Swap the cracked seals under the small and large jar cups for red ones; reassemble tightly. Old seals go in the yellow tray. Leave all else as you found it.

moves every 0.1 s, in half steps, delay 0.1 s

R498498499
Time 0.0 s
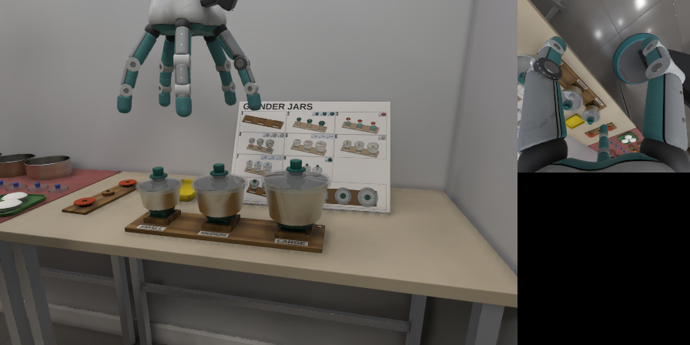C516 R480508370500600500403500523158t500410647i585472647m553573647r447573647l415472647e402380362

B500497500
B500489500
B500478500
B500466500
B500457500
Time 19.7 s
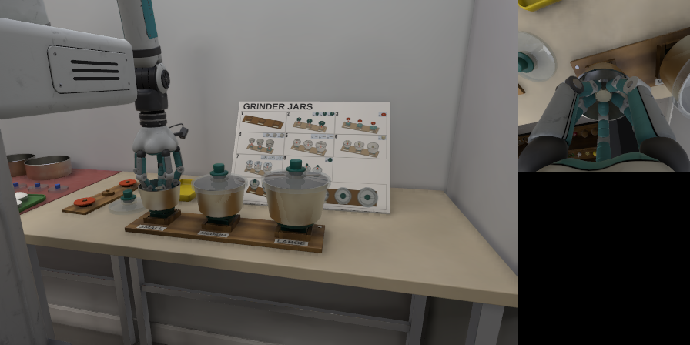C516 R442563441500600500524500403022t500481646i518494646m511516646r488515646l482494646e439404410

R501498498500402500500t500525483i467511474m480471473r521472474
R501498498500398500500i468511475m481471474r520473475
R502496497502396501500
R502496497502396501500
R502498497500396500500
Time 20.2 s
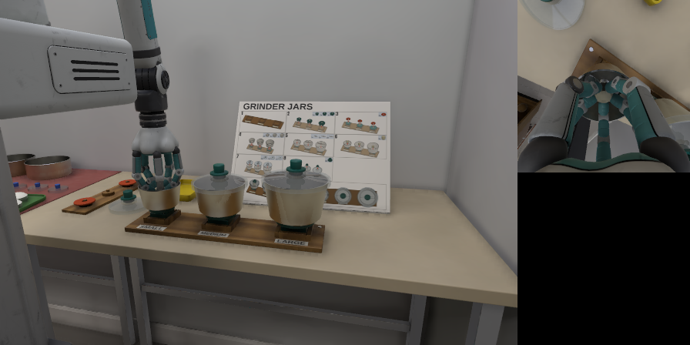C516 R442563441500600500592500460021t500482646i517494645m510516646r489515645l482494645e439404410

R501496498500396500500
R501496498500396500500
R502498497500396500500
R501496498500396500500
R501496498500396500500
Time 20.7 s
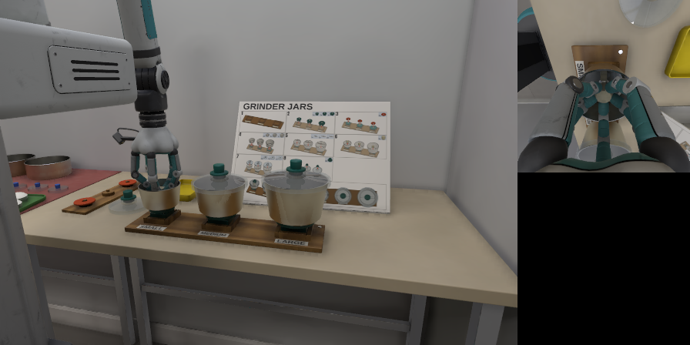C516 R442563441500600500584500554021t500482646i517494645m510516646r489515645l482494645e439404410

R501496498500396500500
R501496498500396500500
R501496498500396500500
R501496498500396500500
R501496498500396500500m482470474l532512475
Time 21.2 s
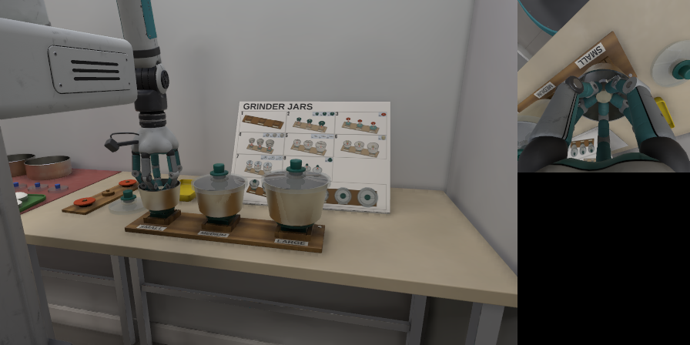C516 R442563441500600500502500600021t500482646i517494645m510516646r489515645l482494645e439404410

R501496498500396500500
R501496498500396500500
R501496498500396500500
R501496498500396500500
R501496498500396500500
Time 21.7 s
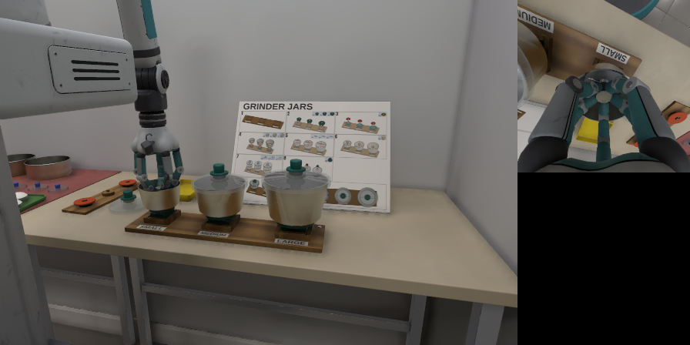C516 R442563441500600500418500557021t500482646i517494645m510515646r489515645l482495645e439403410

R501496498500396500500
R501496498500396500500
R501496498500396500500
R501496498500406500500
R501496498500420500500
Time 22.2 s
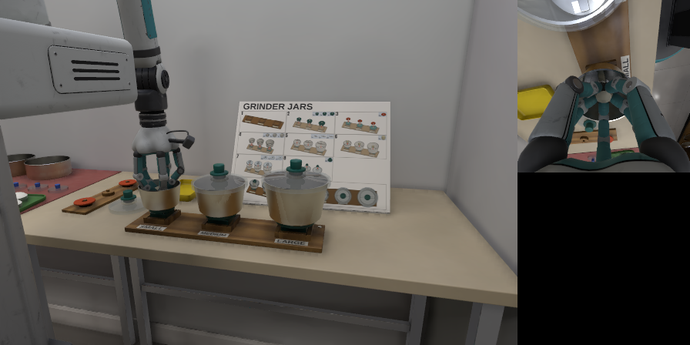C516 R442563441500600500407500464021t500482646i517494645m511515646r489515645l482495645e439403410

R501496498500450500500
R501496498500480500500
hold
hold
hold
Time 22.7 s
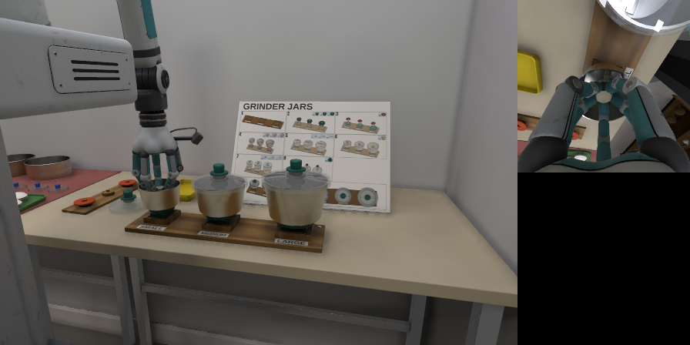C516 R442563441500600500422500438021t500482646i517494645m511515646r489515645l482494645e439403410

Ri469512475m482470474r519472475l533510475
hold
R501494498
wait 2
Rt500515491i480508487m488480486r512482487l521508487
R501492498t500503498i496502498m498496498r502497498l504501498
R499486497t500499500i501500500m500501500r500501500l499500500
R499480497500506500500
R501478498500532500500t500500499m500500499r500500499l500500499
R501480498502560501500t500500499i500500499m500500499r499500499l500500499
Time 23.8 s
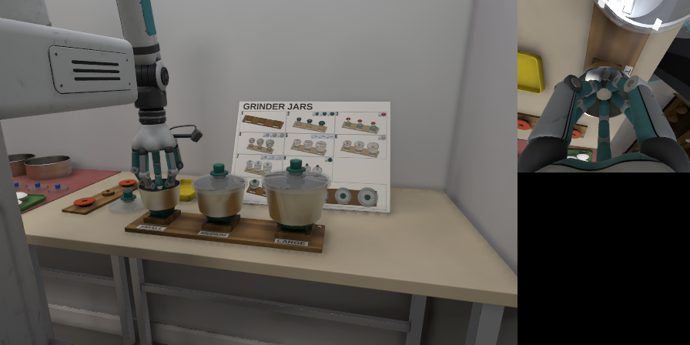C516 R442560441500600500416500446024t500480646i519494646m511517646r489516645l481494645e438401408

R502492497500584500500t500498500i502499500m502502500r498501500l498499500
R502498497500598500500t500497501i503499501r498502501l497499501
R501500498500602500500m502502501
R501498498500604500500t500498501r499502501
R501498498500604500500
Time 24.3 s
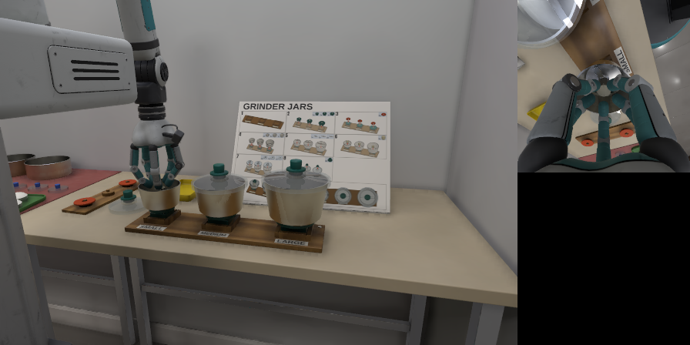C516 R442559441500600500405500532029t500477646i521493646m513519646r487518646l479493646e438401408

R502498497500604500500i501500500
R502498497500604500500
R502498497500604500500
R501498498500604500500
R501500498500604500500
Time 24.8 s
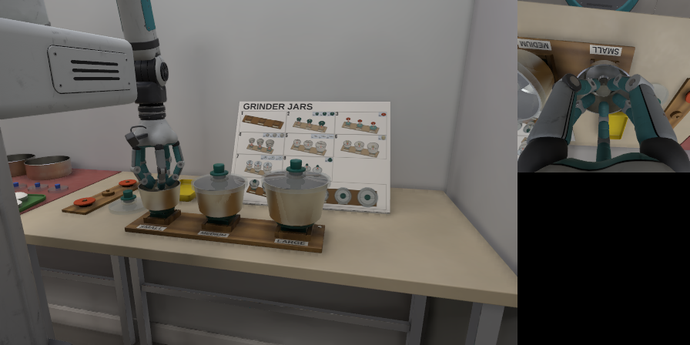C516 R442559441500600499474501596030t500477647i522493646m514519647r487519646l478493646e438400408

R501500498502604501500
R501498498502602501500
R502498497500602500500
R502498497500604500500
R501498498500604500500
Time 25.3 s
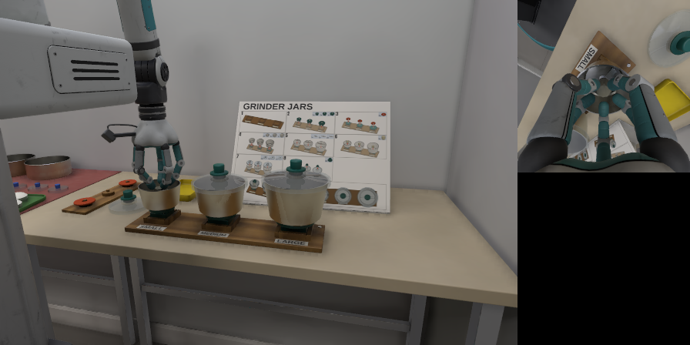C516 R442559441500600500565500576030t500477647i522493646m514519647r487519646l478493646e438401408

R501498498500604500500
R501498498500604500500
R502498497500604500500
R502498497502604501500
R501498498502604501500
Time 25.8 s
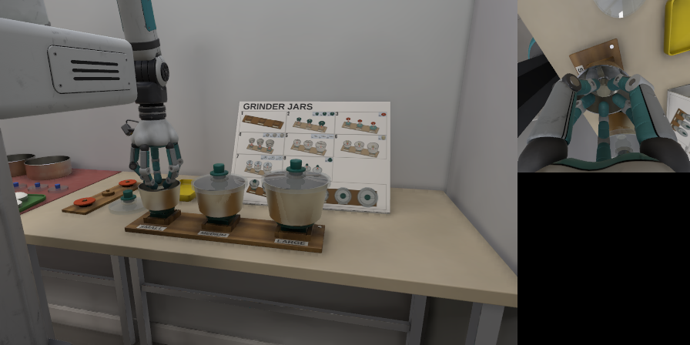C516 R442559441500600500599500488030t500477647i522493646m514519647r487519646l478493646e439400408

R501498498500604500500
R501498498500604500500
R499498497500602500500
R501498498500602500500
R501498498500594500500
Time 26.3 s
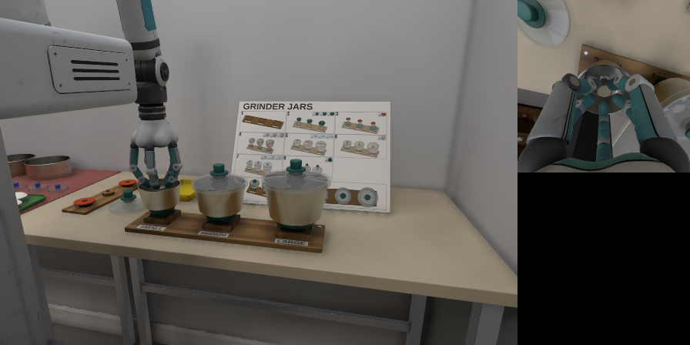C516 R442559441500600500546500411030t500477647i522493646m514519647r487519646l478493646e438400408

R502500497500580500500
R502504497500550500500
R501510498500520500500
R501512498
R501512498
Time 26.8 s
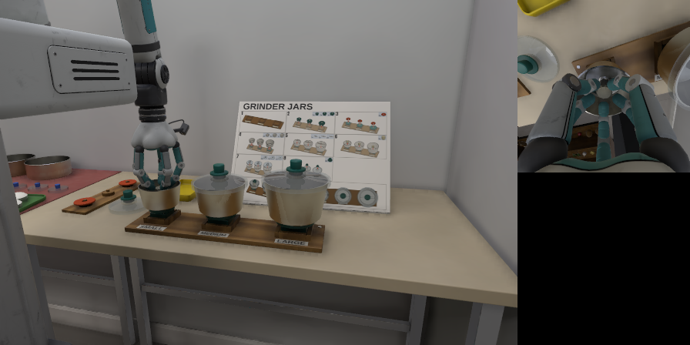C516 R442561441500600500507500400030t500477647i522493646m514519647r487519646l478493646e439402409

R501506498
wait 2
Rl499500501
hold
R502500497
hold
Rl499500500
R501500498l498500500
hold
Rt500501500m500499500r500500501l500500501
R501502498t500505500i497501501m497496500r502497501l504501501
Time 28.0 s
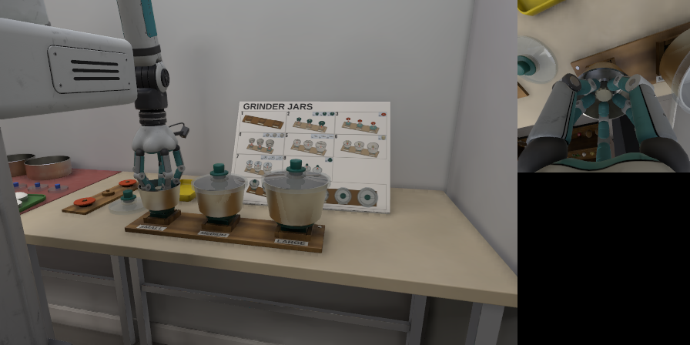C516 R442562441500600500507500400030t500477647i522493646m514519647r487519646l478493646e439403410

Ri496501500l504501500
R501502498t500505500i496501500m497496500r503496500l506502500
R501500498500498500500t500500499i499500500m500500499r504495500l506502500
R502500497500474500500t500507497i491503496m494491495r506491495l510503495
R502500497500444500500t500515491i480507488m487482487r512483487l520507487
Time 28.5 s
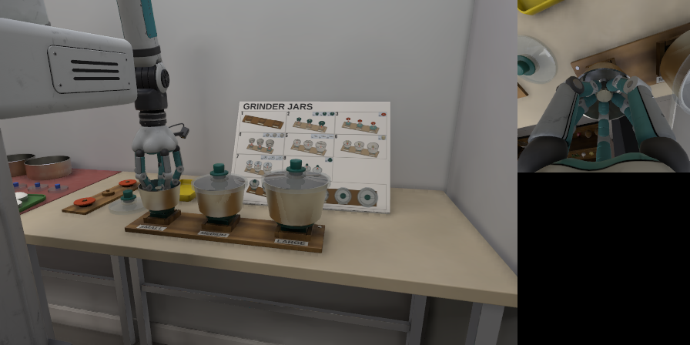C516 R442563441500600500515500401024t500480647i520493647m512517647r489516648l482494648e439403410

R501500498500420500500t500522487i471510480m482475480r518476479l528510478
R501498498500404500500t500519489i474508483m484478483r516479482l525510482
R501498498502398501500t500520488i473509481m483475481r517477480l527510480
R501498498502396501500m484475481
R503498499500396500500
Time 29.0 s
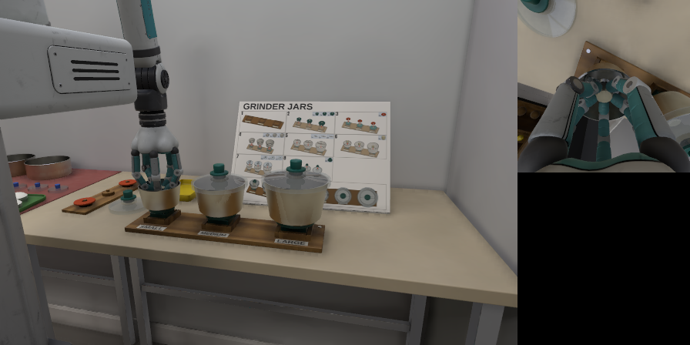C516 R442563441500600500586500448021t500482646i518494646m511516646r489515646l483494646e439403410

R503498499500396500500
R501498498500396500500
R501498498500396500500l526511480
R500498500500396500500
R500496500499396502500
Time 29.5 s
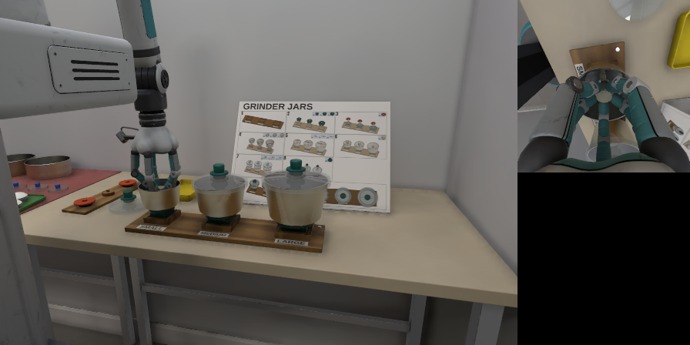C516 R442563441500600500590500543021t500482646i518494646m511516646r489515646l483494646e439403410

R500496500499396502500
R500498500502396501500
R500498500502396501500
R500496500500396500500
R500496500500396500500
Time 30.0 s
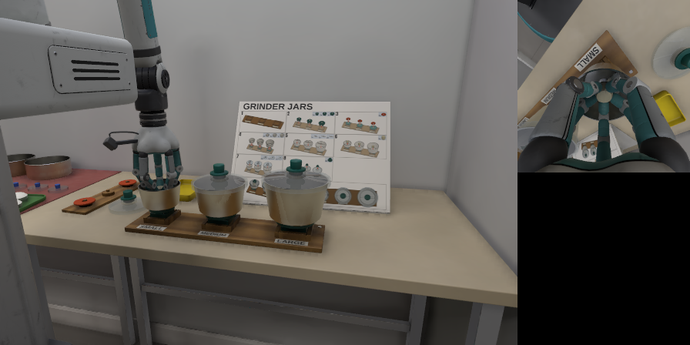C516 R442563441500600500515500599021t500482646i518494646m511516646r489515646l483494646e439403410

R500498500500398500500
R498496499500398500500i474509482m485475481l526512480
R498496499500396500500
R499498497500396500500
R499496497500396500500
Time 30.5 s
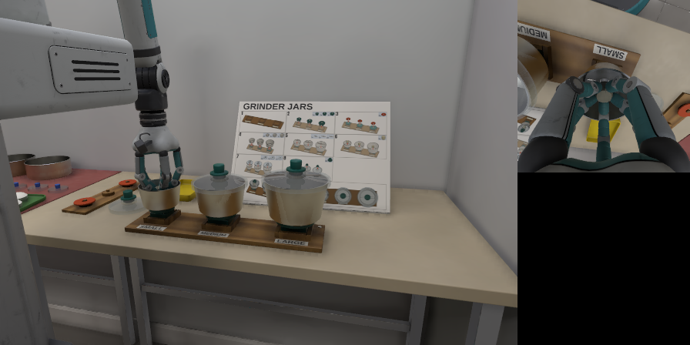C516 R442563441500600500427500568021t500482646i518494646m511516646r489515646l483494646e439403410

R499496497500396500500
R499498497500396500500
R499496497500396500500
R499496497500396500500
R499498497500404500500
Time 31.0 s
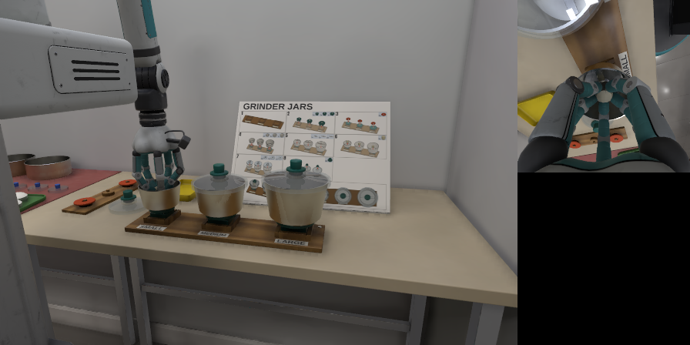C516 R442563441500600500403500477021t500482646i518494646m511516646r490515646l483494646e439403410

R499496497500416500500
R500496496500442500500
R500498496500474500500
hold
Ri474510482m486475481r516476480
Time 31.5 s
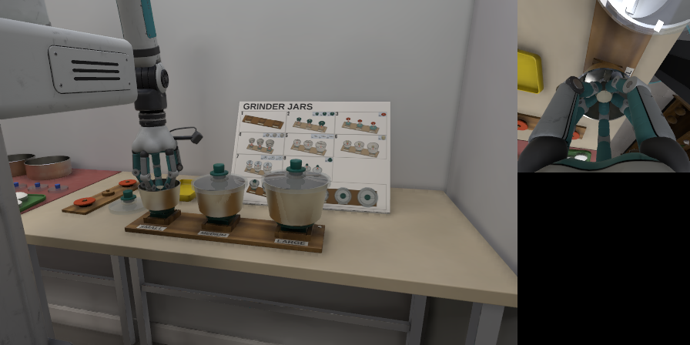C516 R442563441501600500422501437021t500482646i518494646m511515646r490515646l483494646e438403410

Rt500519489i475510483m486476482r515477482l525512482
R500496496t500509495i487505493m493487493r508488493l513506493
Rt500499500i499500500m499500500r501500500l501500500
R502492497i501500500m500501500r500501500l499500500
R501486498
R501482498500520500500t500500499i500500499m500500499r500500499
R501480498502550501500t500499499i501500499m501501499r499501499l500500499
R501486498502576501500t500498499i502500499l498499499
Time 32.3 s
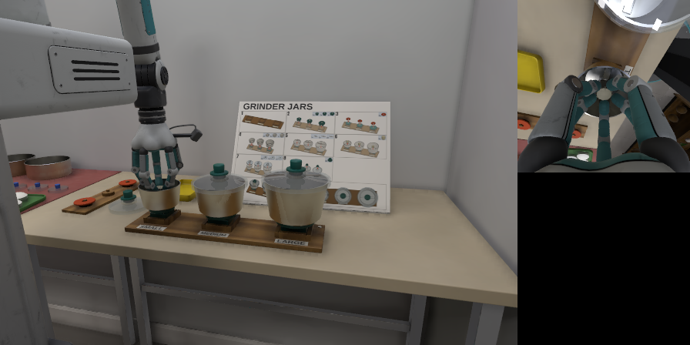C516 R442560441501600500415500447024t500480646i520493646m512517646r489517647l481494647e438401408

R502494497500594500500t500498500i502500500r498502500l497499500
R501498498500602500500t500498500l497499500
R501500498500604500500t500499501i501500501m501501501
R501500498500604500500t500499501r499501500
R501498498500604500500
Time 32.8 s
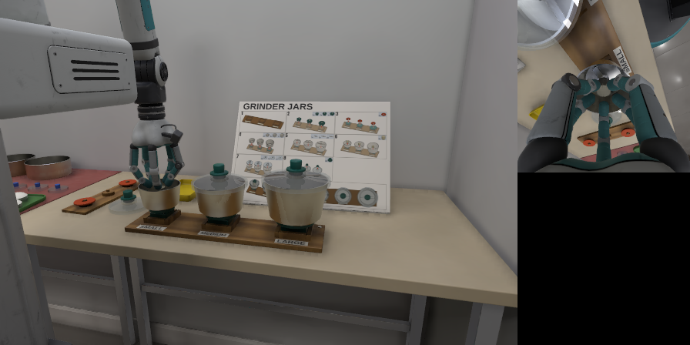C516 R442559441501600500406501534030t500477646i522493646m513519646r487518646l478493646e438401408

R501498498500604500500
R502498497500604500500
R502498497502602501500
R502498497502602501500
R501498498500604500500
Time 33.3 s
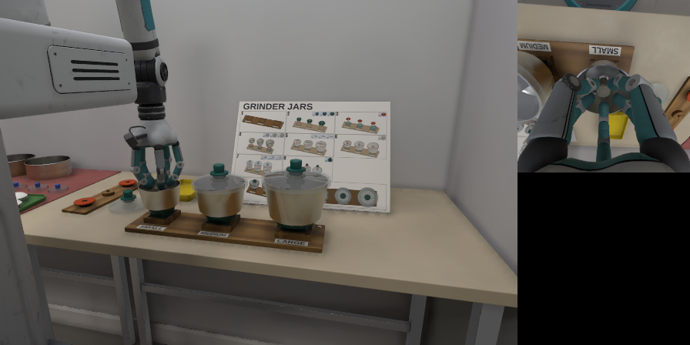C516 R442559441500600500475500597031t500477647i522493647m514519647r486519646l478492646e438400408

R501498498500604500500
R501498498500604500500
R502498497500604500500
R501498498502604501500
R501500498502604501500
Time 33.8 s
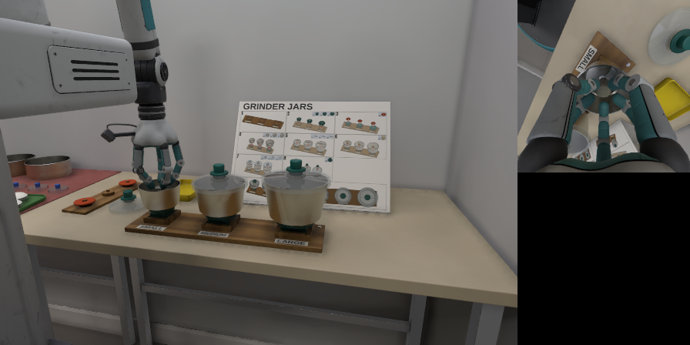C516 R442559441500600500567500574031t500477647i522493647m514519647r486519646l478492646e438400408

R502500497500604500500
R502498497500604500500
R501498498500604500500
R501498498500604500500
R501498498500604500500
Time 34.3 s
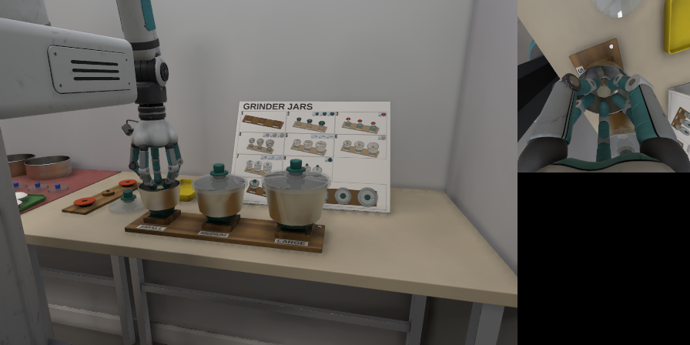C516 R442559441500600500599500486031t500477647i522493647m514519647r486519646l478492646e438401408

R501498498502602501500
R501498498502602501500
R502498497500604500500
R502498497500598500500
R501498498500586500500
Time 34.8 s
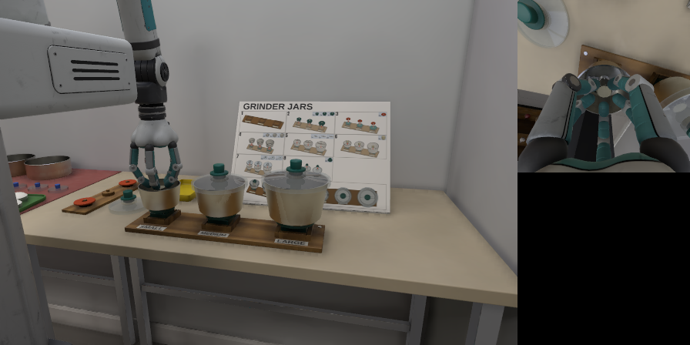C516 R442559441500600500544500410031t500477647i522493647m514519647r486519646l478492646e439400407

R501502498500564500500
R501510498500532500500
R501514498
R501512498
R501508498
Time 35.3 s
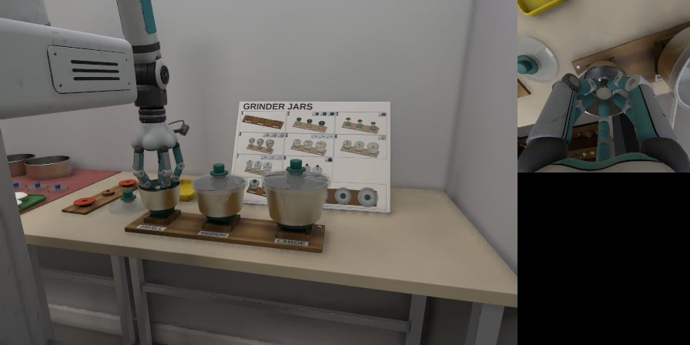C516 R442562441500600500507500400031t500477647i522493647m514519647r486519646l478492646e439402409

hold
hold
Rt500502500i499501500m499498500r500499501l500500501
R502500497t500505500i495502500m497496500r502497501l503502501
Rt500505500m497496500r502496500l504502500
R501500498t500505500i495501500m497495500r504495500l505502500
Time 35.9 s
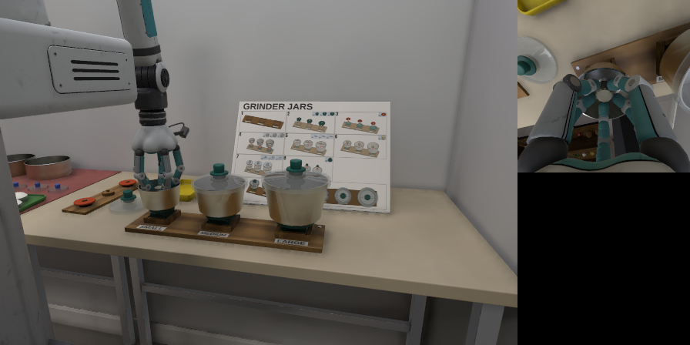C516 R442563441500600500507500400027t500480647i520494647m513517647r487518647l480493647e439403410

Rt500500499i500500499m500499499r501499499
Rt500508496i488504494m493490494r507491494l511503495
Rt500516491i478507486m486481486r513482486l521507487
Rt500517491i476508485m485480485r514481486l522507485
Rt500515492i478507487m487482487r512483488l520507487
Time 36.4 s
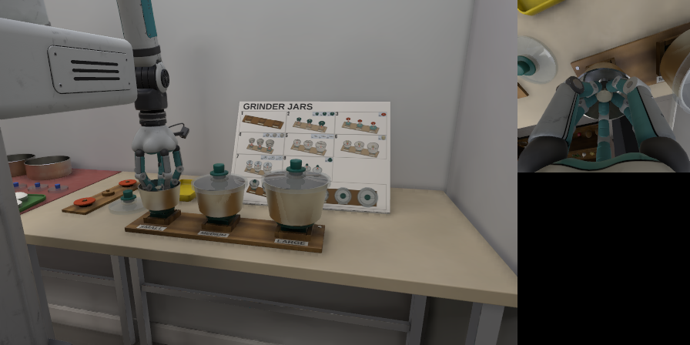C516 R442563441500600500508500400022t500482646i519494646m511516647r489516646l483494646e439403410

hold
R501498498500496500500
R501498498500472500500
R502498497500442500500
R502498497500418500500
R501498498500404500500t500516491i477507486m487479485r513481486l521508486
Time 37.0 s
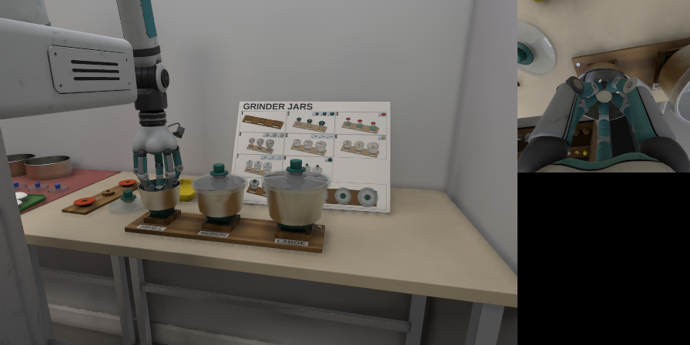C516 R442563441500600500537500407022t500482646i518494646m511516647r489516646l483494646e439403410

R501498498500398500500t500518489i474508483m485477482r515479484l524509483
R501498498502396501500t500520488i472509481m483475480r517477482l526510481
R501498498502396501500r517476481l527510480
R501498498500396500500m484474480
R501498498500396500500
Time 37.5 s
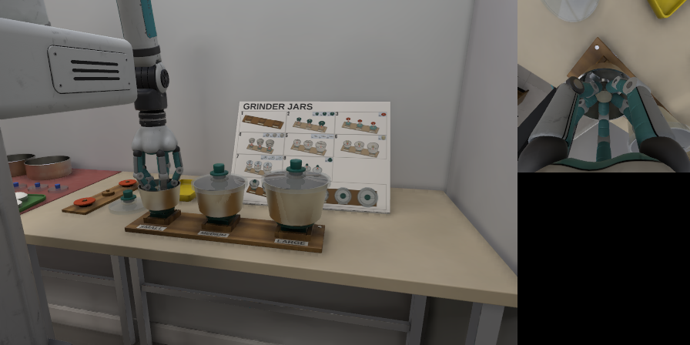C516 R442563441500600500597500477021t500482646i518495646m511516646r489516646l483494646e439403410

R501496498500396500500
R501496498500396500500
R501498498500396500500
R501498498500396500500
R500496500500396500500
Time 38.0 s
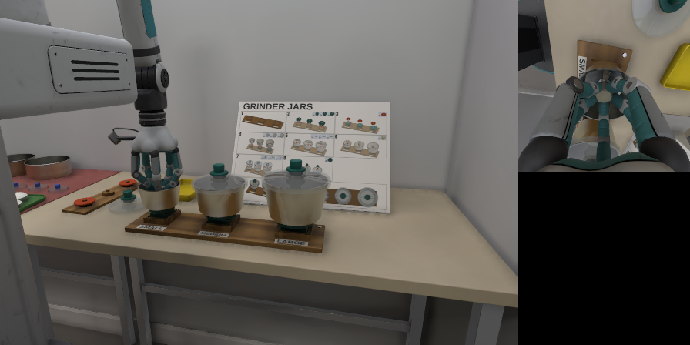C516 R442563441500600500573500568021t500482646i518495646m511516646r489516646l483494646e439403410

R500496500500396500500
R500498500500396500500
R500498500500396500500i472508481l526511480
R500496500500396500500
R500496500500396500500
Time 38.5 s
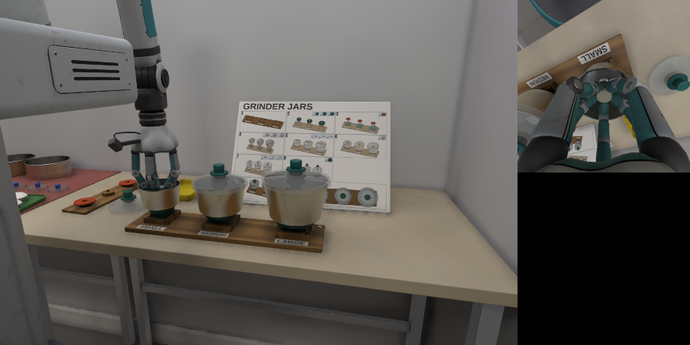C516 R442563441500600500484500599021t500482646i518494646m511516646r489515646l483494646e439403410

R500498500500396500500
R498496499500396500500
R498496499500396500500
R499498497500396500500
R499496497500396500500
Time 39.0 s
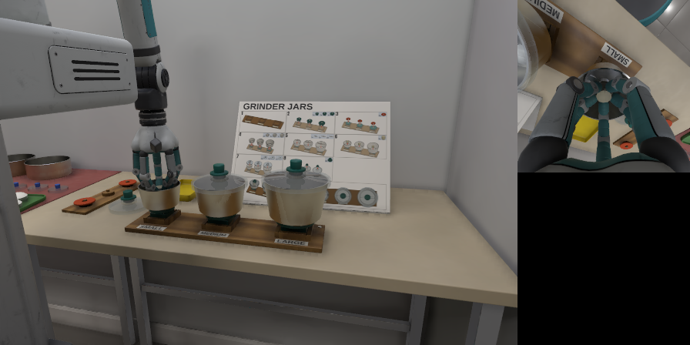C516 R442563441500600500409501542021t500482646i518494646m511515646r489515646l483494646e439403410

R499496497500396500500
R499498497500396500500
R499496497500404500500
R499496497500418500500
R499498497500446500500
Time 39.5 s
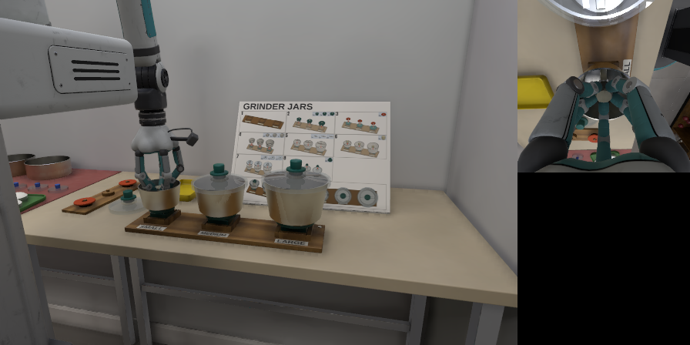C516 R442563441501600500413501452021t500482646i518494646m511515646r489515646l483494646e438403410

Ri472510481m485474480r516477482l526512481
hold
hold
R499496497t500514492i481507488m489482488r511484489l518508488
R499494497t500503499i495502498m497496498r503496498l505502498
R499488497t500499500i500499500m500501500r499500500l499500500
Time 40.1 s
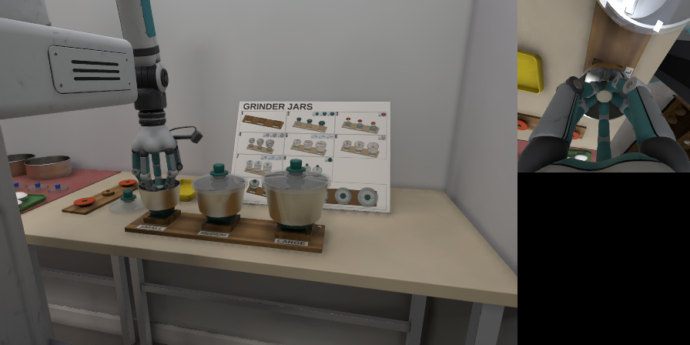C516 R442563441501600500422501438022t500482646i519494646m511515647r489516646l483494646e438403410

R501482498501506503500r499500500
R502480497502530501500t500500499i500500499m500500499r500500499l500500499
R502480497500560500500t500500499m500500499r500501499l500500499
R499490497500584500500t500497500i502500500m502502500r498503500l497499500
R501498498500598500500l496499500
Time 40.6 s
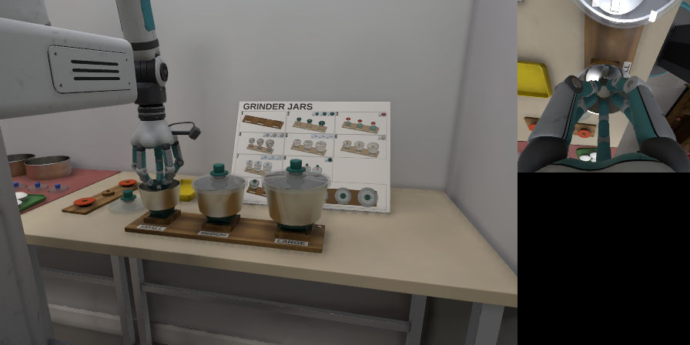C516 R442559441500600500406500465025t500480646i520493646m512517646r488517646l482494646e438400407

R501500498500604500500t500497500
R503498499500604500500
R502498497500604500500i501500500
R502498497500604500500
R501498498500604500500
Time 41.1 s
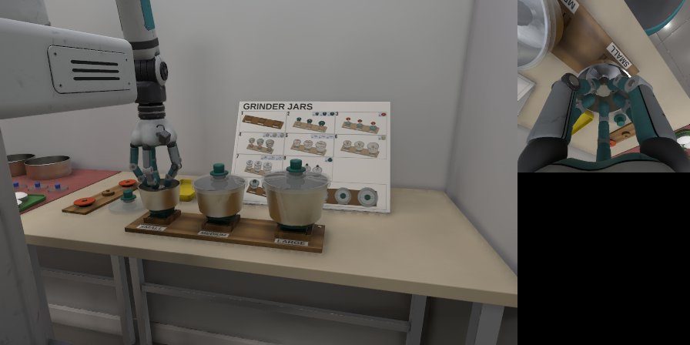C516 R442559441501600500418501558031t500476646i522493647m514519647r486519646l478493646e438400407

R501498498500604500500
R502500497502604501500
R502500497502604501500
R501498498500604500500
R501498498500602500500
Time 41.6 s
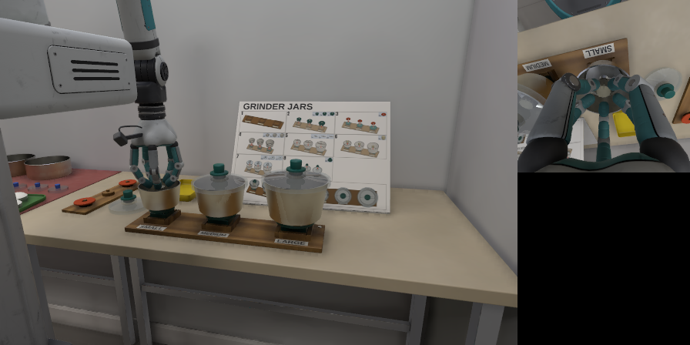C516 R442559441500600500503500600031t500476646i522493647m514519647r486519646l478493646e438400407

R501498498500602500500
R502498497500604500500
R501498498502604501500
R501498498502604501500
R502498497500604500500
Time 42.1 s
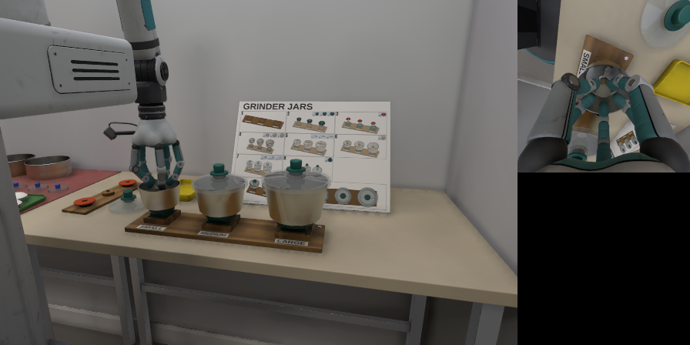C516 R442559441500600500584500554031t500476646i522493647m514519647r486519646l478493646e438400407

R502498497500604500500
R501498498500604500500
R501498498500604500500
R501498498500604500500
R501498498500604500500
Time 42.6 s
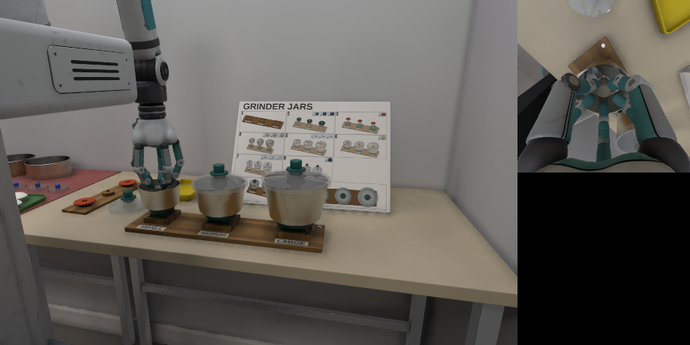C516 R442559441500600500591500459031t500476646i522493647m514519647r486519646l478493646e438400407

R501498498500602500500
R502500497500602500500
R502500497501594498500
R501498498501580498500
R501504498502550501500
